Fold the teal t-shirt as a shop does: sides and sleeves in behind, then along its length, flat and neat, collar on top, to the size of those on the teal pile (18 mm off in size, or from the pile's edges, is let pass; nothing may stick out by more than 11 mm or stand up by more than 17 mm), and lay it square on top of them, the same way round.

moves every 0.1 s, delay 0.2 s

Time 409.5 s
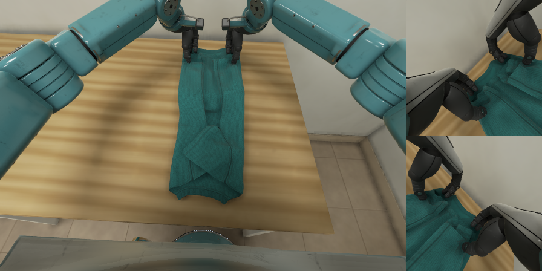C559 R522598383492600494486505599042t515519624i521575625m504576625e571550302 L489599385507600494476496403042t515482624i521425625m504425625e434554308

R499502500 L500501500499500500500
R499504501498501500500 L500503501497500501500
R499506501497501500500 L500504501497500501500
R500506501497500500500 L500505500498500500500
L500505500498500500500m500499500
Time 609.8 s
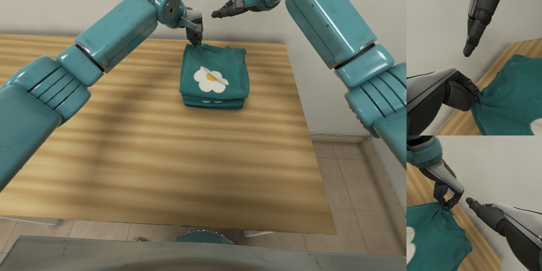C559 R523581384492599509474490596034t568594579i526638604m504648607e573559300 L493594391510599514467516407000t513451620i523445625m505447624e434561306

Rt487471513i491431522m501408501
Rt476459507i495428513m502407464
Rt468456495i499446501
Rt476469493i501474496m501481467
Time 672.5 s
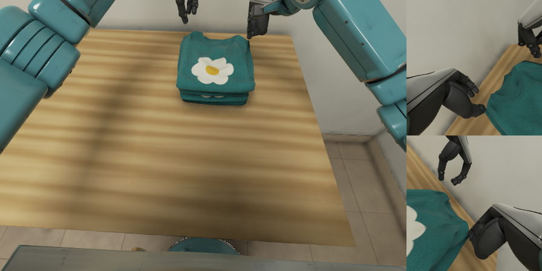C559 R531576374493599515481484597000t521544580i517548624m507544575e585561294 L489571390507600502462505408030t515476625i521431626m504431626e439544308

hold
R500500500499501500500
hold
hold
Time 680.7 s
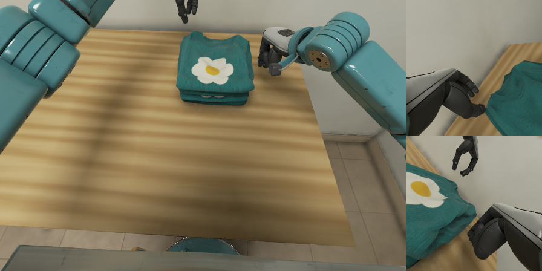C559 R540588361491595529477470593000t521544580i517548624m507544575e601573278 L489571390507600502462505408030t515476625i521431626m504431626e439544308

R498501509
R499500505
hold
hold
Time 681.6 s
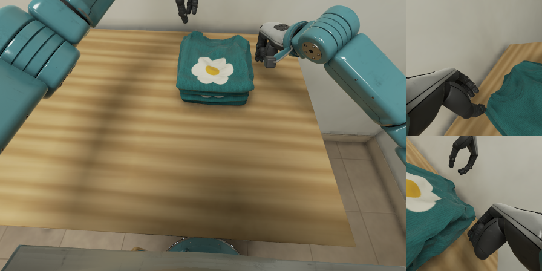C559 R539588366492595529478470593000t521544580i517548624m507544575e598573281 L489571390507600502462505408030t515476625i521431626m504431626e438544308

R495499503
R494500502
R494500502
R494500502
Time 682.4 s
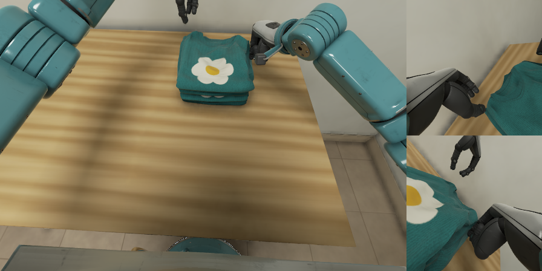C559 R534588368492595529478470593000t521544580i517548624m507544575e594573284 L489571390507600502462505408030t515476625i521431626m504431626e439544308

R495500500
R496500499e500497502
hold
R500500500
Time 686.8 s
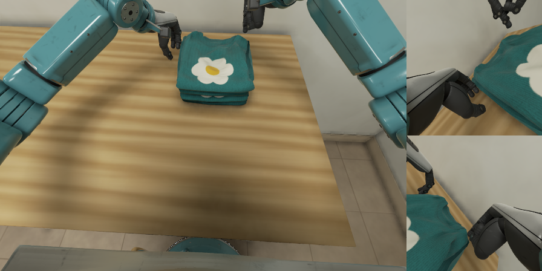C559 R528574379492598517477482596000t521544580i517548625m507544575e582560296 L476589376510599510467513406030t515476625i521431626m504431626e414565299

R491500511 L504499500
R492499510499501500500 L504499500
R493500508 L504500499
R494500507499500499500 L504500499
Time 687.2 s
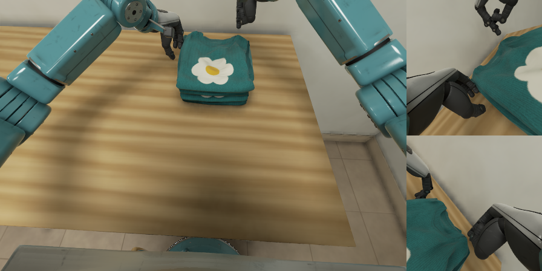C559 R524575384492599515477484596000t521544580i517548625m507544575e575556299 L478589376510599510467513406030t515476625i521431626m504431626e416565299

R495500505 L503500500
R497500503 L502500500
hold
hold
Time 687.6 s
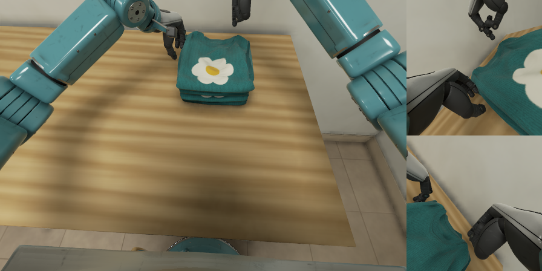C559 R522575387493599513477486596000t521544580i517548625m507544575e570554300 L479589376510599510467513406030t515476625i521431626m504431626e417565300

hold
L496500500
L492500500
L490500497500500501500
L490500494
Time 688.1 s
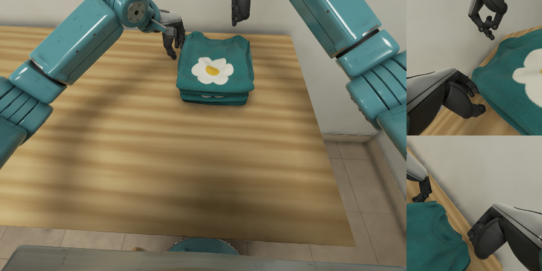C559 R522575387493599513477485596000t521544580i517548625m507544575e570554300 L479589376510599510467513407030t515476625i521431626m504431626e416565300

L491500488
L492500484e484502492
L494500482e485502492
L496500482e488503493
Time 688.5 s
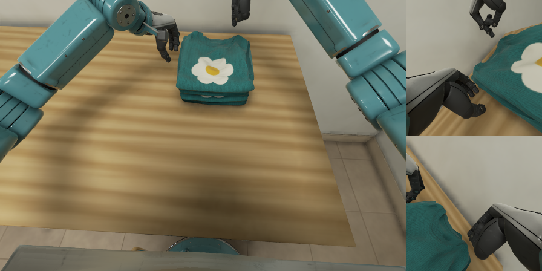C559 R522575387493599513477485596000t521544580i517548625m507544575e570554300 L475589372509599510467513407030t515476625i521431626m504431626e412566298

R500500500 L499501483e491503494
L501501484
L501501487
L502501491
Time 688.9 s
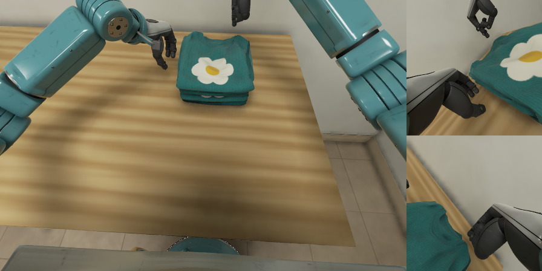C559 R522575387493599513477485596000t521544580i517548625m507544575e570554300 L473589365509599510467513407030t515476625i521431626m504431626e407567295

L501501495
hold
hold
hold
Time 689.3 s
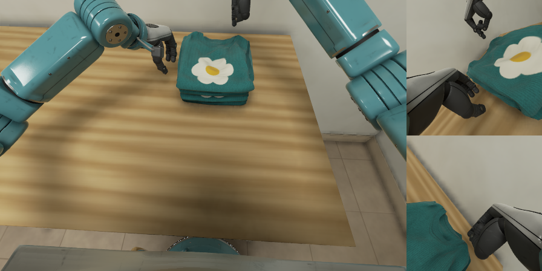C559 R522575387493599513477485596000t521544580i517548625m507544575e570554300 L474590361509599510467512407030t515476625i521431626m504431626e405568293

R498500501 L502499500
R497500501501499501500 L503499500
R495500501 L504500500
R495501501501498500500 L506500500
R493501501502498500500 L506499500
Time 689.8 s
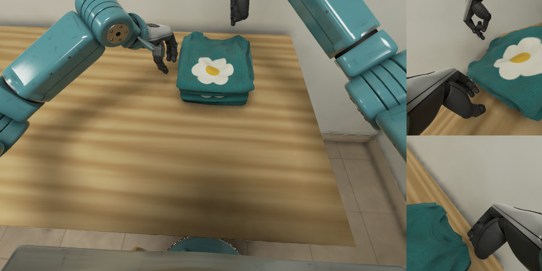C559 R521575387492599514476485596000t521544580i517548625m507544575e570554300 L474589361509599510467512407030t515476625i521431626m504431626e406568294

R492502501502498500500 L506499500
R492502501502498500500 L506500500
R491502502502497500500 L506500500
R491503502502497501500 L505500500
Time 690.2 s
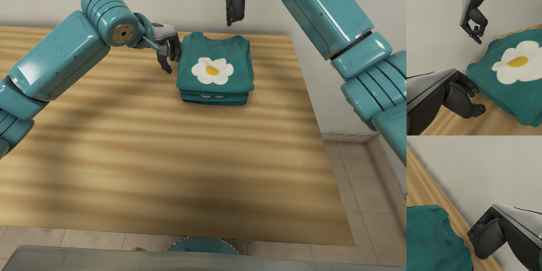C559 R518575388492598516474482595000t521544580i517548625m507544575e568554300 L477589361509599510467512407030t515476625i521431626m504431626e407568295

R490503501502497501500e498499501
R490503502502497501500 L498499499
R490503502502497500500 L493498500
R489504502502498500500 L489497501
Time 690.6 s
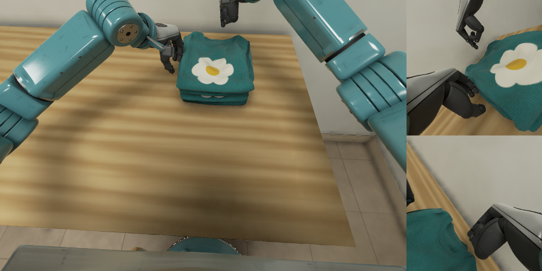C559 R513576389490598519470479593000t521544580i517548625m507544575e567555300 L479589361509599510467512407030t515476625i521431626m504431626e409568295

R488505502502498500500 L489496502
R488505502502498501500 L490492505
R488506502502498501500 L492486508
R488506501502499500500 L494481511
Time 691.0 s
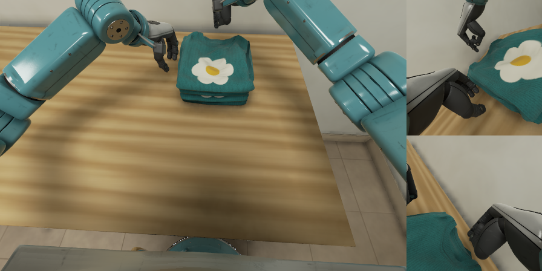C559 R509578390489597521466476591000t521544580i517548625m507544575e564555301 L475587362509599510467512407030t515476625i521431626m504431626e406568294

R490506501502499500500 L496479514
R492506501502498500500 L497481515500501500500
R495506501502498500500 L497483516499502500500
R497507500 L498484517498503500500
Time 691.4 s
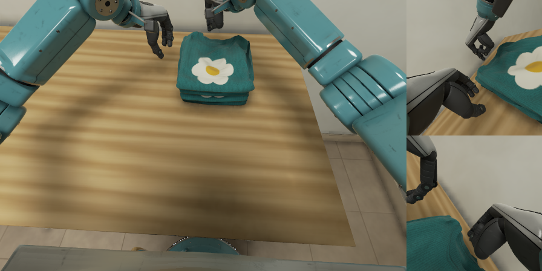C559 R504581390488596524465474590000t521544580i517548625m507544575e561556301 L472580367509599510466512407030t515476625i521431626m504431626e407563297

R498508500 L499485518498503500500
R499508500 L499487518498503501500
R499507500 L500489518498503501500
R500507500 L501491517498503500500
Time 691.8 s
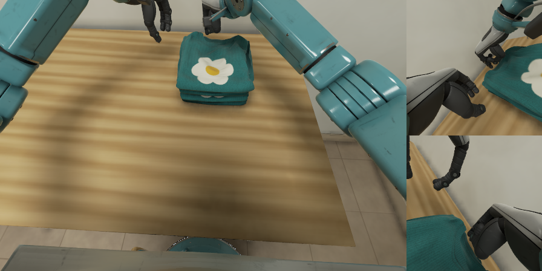C559 R503583391488596525463472589000t521544580i517548625m507544575e560558300 L471574373509599507463510408030t515476625i521431626m504431626e411558301

R500507500 L501493515499502500500
R500506500 L501494512499502500500
R500505500 L501495509
R500503500 L500497505500501501500
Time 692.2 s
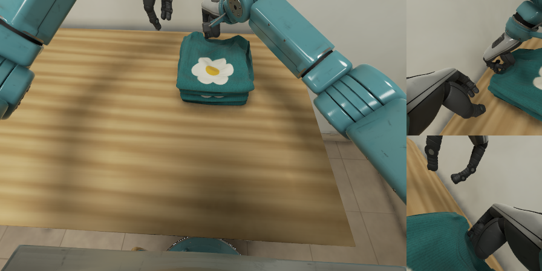C559 R502586391488596525463472589000t521544580i517548625m507544575e560559300 L471570380509600503459507409030t515476625i521431626m504431626e417552304

L500499502
L500500500500500500500
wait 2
R500502500
R500503500
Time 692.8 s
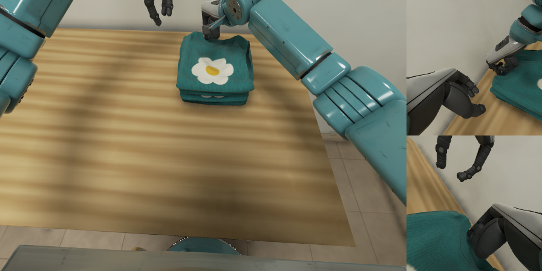C559 R502588391488596525463472589000t521544580i517548625m507544575e560560299 L472568383508600503458506410030t515476625i521431626m504431626e419550305

R500503500
R500503500
hold
R500502500i500501500
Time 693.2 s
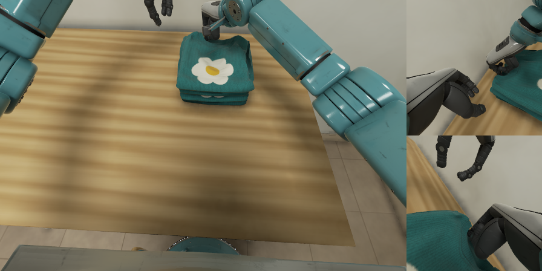C559 R502588391488596525463472589000t521544580i517548624m507544575e560560299 L472568383508600503458506410030t515476625i521431626m504431626e419550305

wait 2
Ri500502501
hold
R500502501i499503501
R500502502
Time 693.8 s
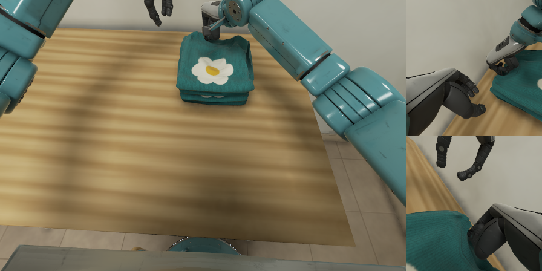C559 R502588391488596525463472589000t521544580i517547624m507544575e560560299 L472568383508600503458506410030t515476625i521431626m504431626e419550305

R499501503
R499501503
R499502503
R499501503
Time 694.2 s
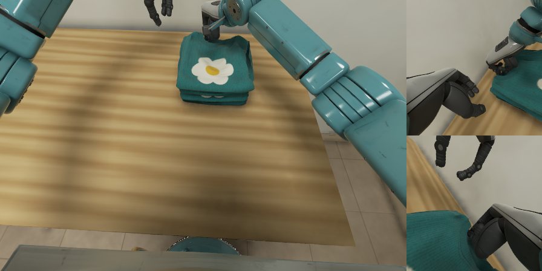C559 R502588391488596525463472589000t521544580i517548624m507544575e559560300 L472568383508600503458506410030t515476625i521431626m504431626e419550305

R499501503
R500501503
R500501503
R500501503
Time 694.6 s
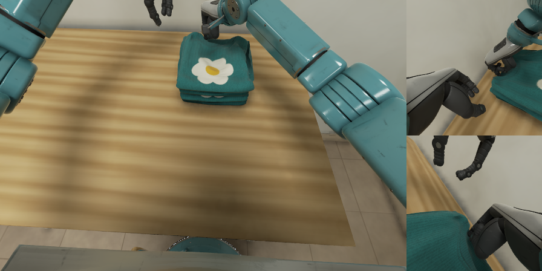C559 R502588392488596525463472589000t521544580i517548624m507544575e558559300 L472568383508600503458506410030t515476625i521431626m504431626e419550305

R499501503
R499501503
hold
hold
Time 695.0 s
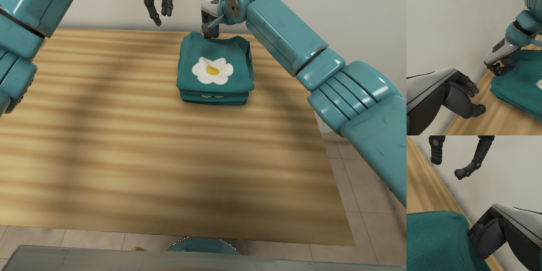C559 R502588394488596525463472589000t521544580i517548625m507544575e556558300 L472568383508600503458506410030t515476625i521431626m504431626e419550305

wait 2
R500497500
R500494500
R501490500
R501489499i500499500
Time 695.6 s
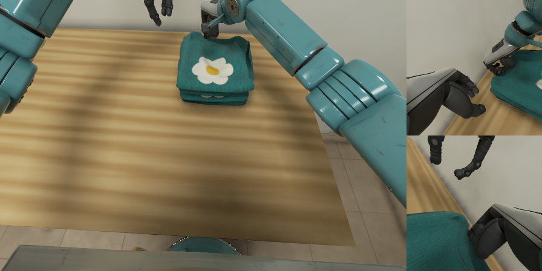C559 R502588394488596525463472589000t521544580i517548625m507544575e556558300 L472568383508600503458506410030t515476625i521431626m504431626e419550305

R503487498499501500500
R505486498498502500500
R510486498497502500500
R513488497496502500500
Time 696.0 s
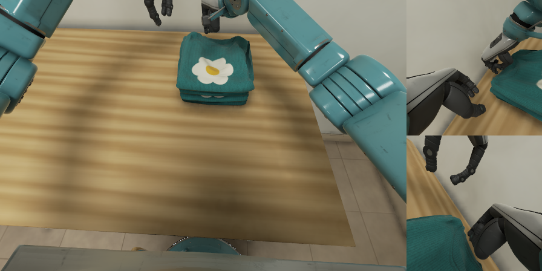C559 R502584393488596524464473589000t521544580i517548625m507544575e557556301 L472568383508600503458506410030t515476625i521431626m504431626e419550305

R516490497496502499500
R517492497496503499500
R516496497496504500500
R515499497496505500500
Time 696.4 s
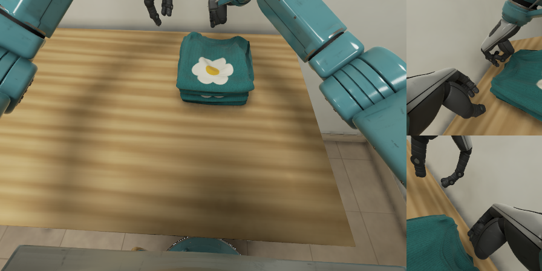C559 R508578392489597520467478592000t521544580i517548625m507544575e560553301 L472568383508600503458506410030t515476625i521431626m504431626e419550305

R513500498495505499500
R512500499496505499500
R510500499497504500500
R509500499497503500500
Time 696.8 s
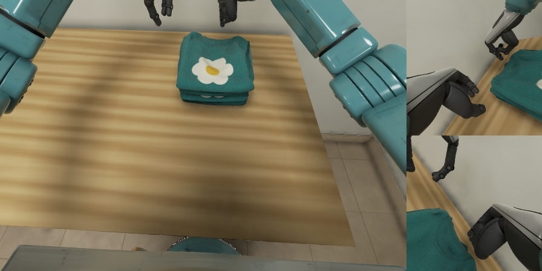C559 R514577391491599514473484595000t521544580i517548625m507544575e563552301 L472568383508600503458506410030t515476625i521431626m504431626e419550305

R505500500
hold
hold
hold
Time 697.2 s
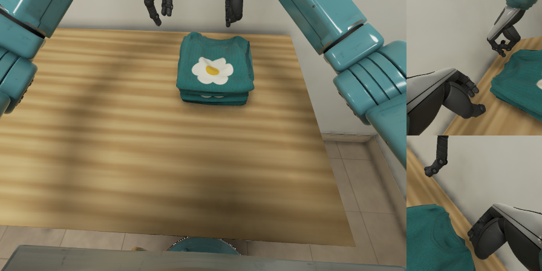C559 R518577390492599511477487597000t521544580i517548625m507544575e564551301 L472568383508600503458506410030t515476625i521431626m504431626e419550305

R499502499501500500500
R500504497502499500500
R501506497503498500500
R501508497504498500500
R501509496505497500500
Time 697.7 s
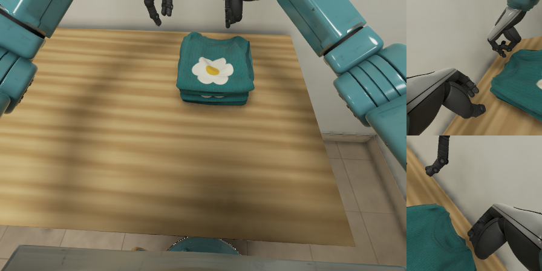C559 R518578390491599512477487596000t521544580i517548625m507544575e565553301 L472568383508600503458506410030t515476625i521431626m504431626e419550305

R500510496505497500500
R501510497505498500500
R500510498504498500500
R500510499504498500500
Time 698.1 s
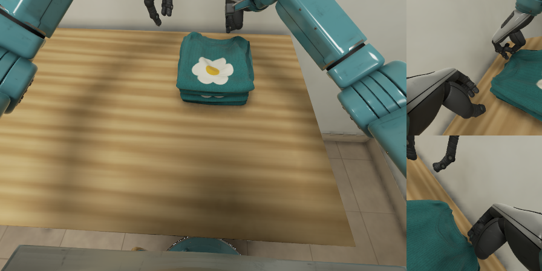C559 R518581389491598519473480594000t521544580i517548625m507544575e569559299 L472568383508600503458506410030t515476625i521431626m504431626e419550305

R500508499
R500508499502499501500
R500505500502499501500
R500503500
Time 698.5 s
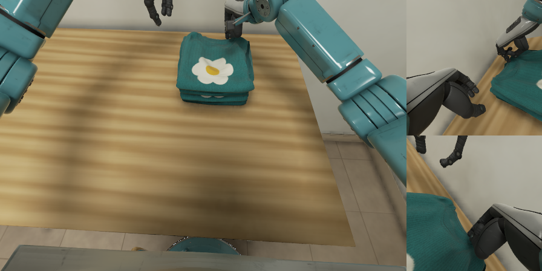C559 R518586388491597524471474592000t521544580i517548625m507544575e572563297 L472568383508600503458506410030t515476625i521431626m504431626e419550305

R500501500501500500500
hold
hold
hold
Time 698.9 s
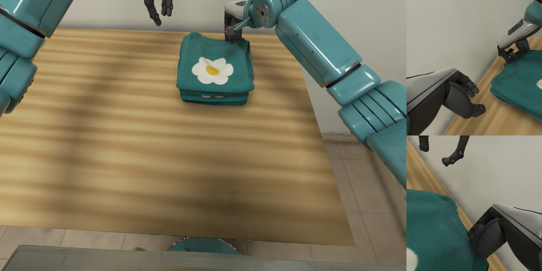C559 R518587388489596526470472591000t521544580i517548625m507544575e572565296 L472568383508600503458506410030t515476625i521431626m504431626e419550305

R500501500
R500502500
R500502500
hold
R500501500
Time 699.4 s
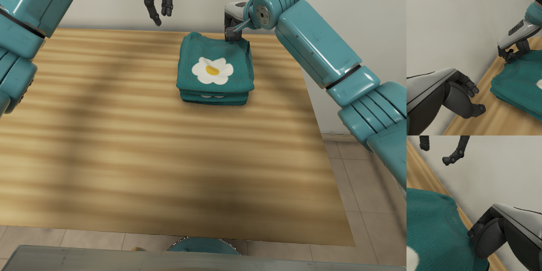C559 R518587388490596526470472591000t521544580i517548625m507544575e572565296 L472568383508600503458506410030t515476625i521431626m504431626e419550305

hold
R500501500
R500501500
R500501501
R501501502i500499500
R501501503
R501501503
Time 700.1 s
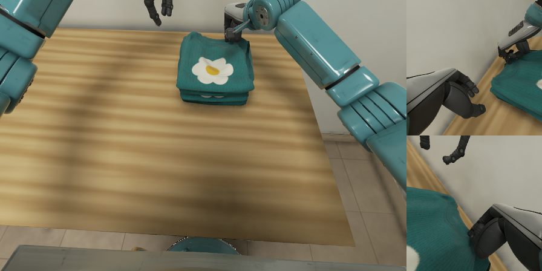C559 R518588388490596526470472591000t521544580i517548625m507544575e572565296 L472568383508600503458506410030t515476625i521431626m504431626e419550305

R501501503
R501501503
R501501503i500502501
R501501503
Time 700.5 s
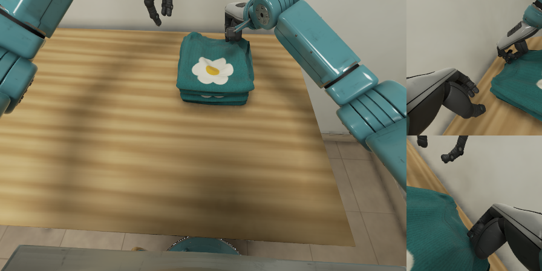C559 R518588390489596526470472591000t521544580i518546624m507544575e572565297 L472568383508600503458506410030t515476625i521431626m504431626e419550305

R501501503i499503501
R500502503i499503501
R500502503i499503501
R501501503
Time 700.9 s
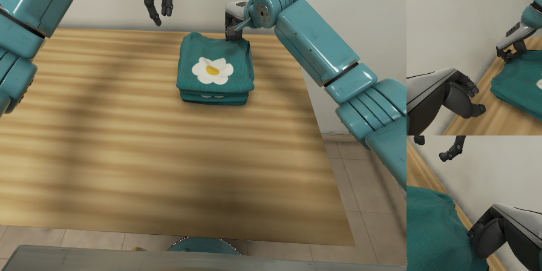C559 R519588391490596526470472591000t521544580i517547624m507544575e571564297 L472568383508600503458506410030t515476625i521431626m504431626e419550305

R501501503i499503501
R500502503i499503501
R500502502
hold
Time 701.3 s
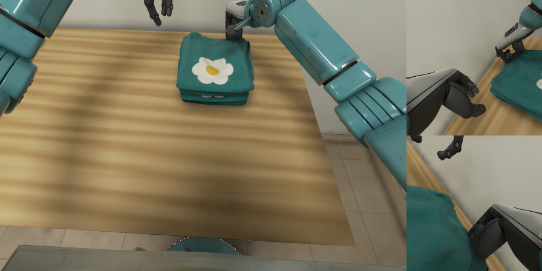C559 R519588392489596526470472591000t521544580i517547624m507544575e570563297 L472568383508600503458506410030t515476625i521431626m504431626e419550305

Ri499504501
R500501501
hold
hold
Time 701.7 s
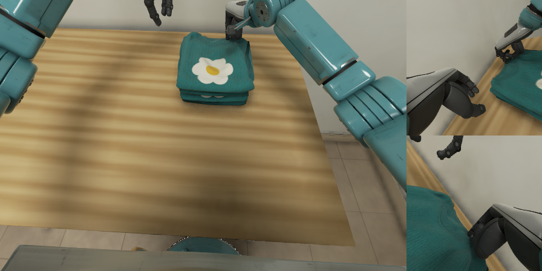C559 R519589392489596526470472591000t521544580i517548625m507544575e570563298 L472568383508600503458506410030t515476625i521431626m504431626e419550305

hold
R500498500
R500494500i499504501
R500490500i499504501
R500487499499500500500i500502501
R501485499498501499500i500501500
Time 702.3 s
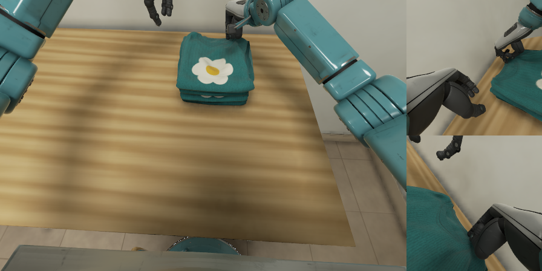C559 R519588392490596526470472591000t521544580i517548624m507544575e570563298 L472568383508600503458506410030t515476625i521431626m504431626e419550305

R503484500497502499500i500499500
R507484501495503500500i500499500
R510484500494503500500i500499500
R512485500494504499500
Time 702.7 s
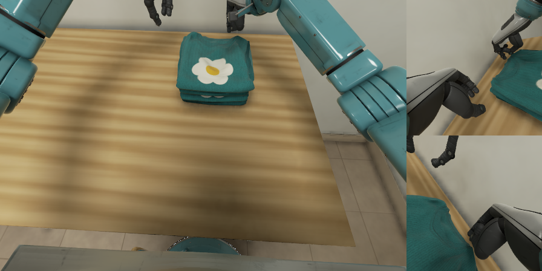C559 R520581392491597524471475592000t521544580i517548625m507544575e570559299 L472568383508600503458506410030t515476625i521431626m504431626e419550305

R513488499494504499500
R514491499494505500500
R515492499494506500500
R514494499494506500500
